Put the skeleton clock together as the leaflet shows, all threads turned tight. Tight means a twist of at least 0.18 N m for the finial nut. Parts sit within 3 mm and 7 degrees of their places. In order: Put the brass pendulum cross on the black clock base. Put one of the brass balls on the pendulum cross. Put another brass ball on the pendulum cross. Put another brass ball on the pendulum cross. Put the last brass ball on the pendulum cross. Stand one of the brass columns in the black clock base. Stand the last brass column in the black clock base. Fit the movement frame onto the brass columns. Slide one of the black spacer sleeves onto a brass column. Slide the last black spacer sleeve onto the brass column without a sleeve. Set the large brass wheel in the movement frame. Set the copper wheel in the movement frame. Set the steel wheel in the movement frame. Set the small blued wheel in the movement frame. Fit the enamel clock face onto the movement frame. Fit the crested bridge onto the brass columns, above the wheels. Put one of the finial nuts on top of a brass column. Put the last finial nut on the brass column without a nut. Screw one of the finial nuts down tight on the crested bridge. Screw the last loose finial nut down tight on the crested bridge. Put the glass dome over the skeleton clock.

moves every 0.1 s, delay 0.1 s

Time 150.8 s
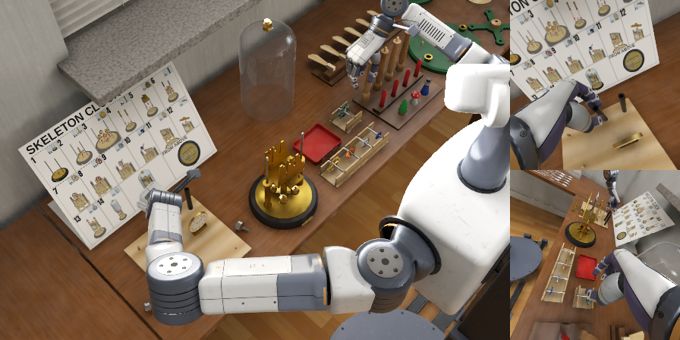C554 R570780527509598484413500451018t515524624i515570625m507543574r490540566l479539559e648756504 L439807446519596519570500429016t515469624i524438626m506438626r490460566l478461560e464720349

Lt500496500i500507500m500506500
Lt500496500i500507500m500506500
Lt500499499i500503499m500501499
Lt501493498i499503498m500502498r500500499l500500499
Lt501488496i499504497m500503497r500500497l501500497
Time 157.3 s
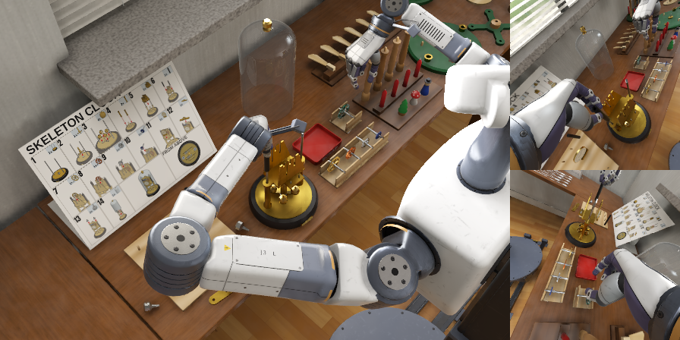C554 R570780527509598485413500450018t515524624i515570625m507543574r490540566l479539559e648756505 L502762455519598507516504401005t515464624i524444626m506443625r490457556l478458551e466696352

L500525500
L499520500
L500517500
L500513500
L500510500
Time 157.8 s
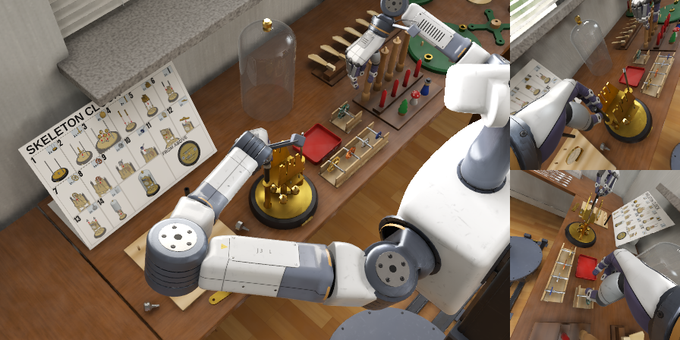C554 R570780527509598484413500451018t515524624i515570625m507543574r490540566l479539559e648756504 L502772455519598507516504401005t514464624i524445626m506443625r490457556l478458551e465701354

hold
L500502500
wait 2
Lt500495499i499503499m500502499
Lt500501500i500501500m500501500
Lt500502500i500498500m500498500
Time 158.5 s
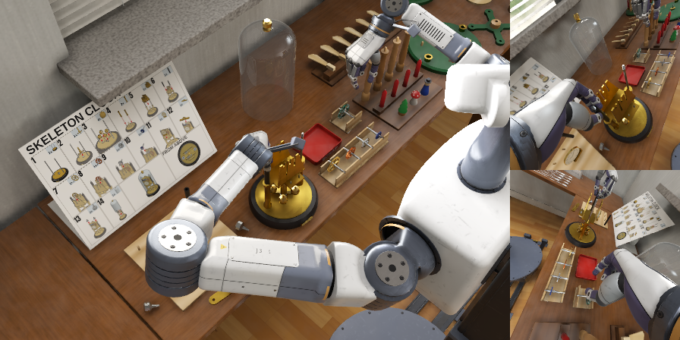C554 R570780527509598484413500450018t515524624i515570625m507543574r490540566l479539559e648756504 L502774455519598507516504401006t514465624i524444626m506443625r490457556l478458551e465703355

Lt500504500i500496500m500495500
Lt500508500i500488500m500490500r500501502l500501501
Lr500503503l501503503
Lt501504500i500494500r500501505l501502505
Lm501499500r500501503l500501503
